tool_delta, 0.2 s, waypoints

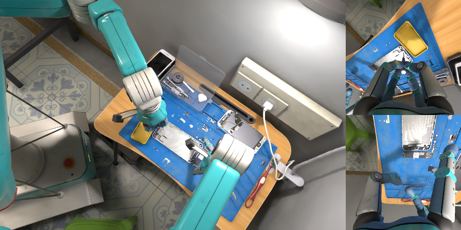R 142 704 105, 0 100 0, 99 0 16, 16, tips 0 -15 111, 93 0 111, 0 14 111, -95 0 110. L -19 691 244, 11 99 -3, -90 11 43, 4, tips 0 9 123, 9 0 123, 0 -8 123, -10 0 123. Base. Camera 785, 4 93 36, 100 -5 0

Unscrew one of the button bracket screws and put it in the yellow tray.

R500500500500500500501i503500496m500500500r499500499 L500499497500500500496t500493496i488502493m499512493r513502493 B500500500
